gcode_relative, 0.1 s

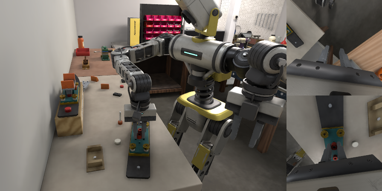R 430 71 68, 0 0 -100, 88 -48 0, 18. L 334 388 216, -1 0 -100, -21 98 0, 34. Base. Camera 786 555 514, -55 -72 -42, -81 59 3

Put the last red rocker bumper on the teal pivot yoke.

T1 G91 G1 X-1.5 Y-0.5 Z-1.6 A0.0 B0.0 C0.0 S0.0
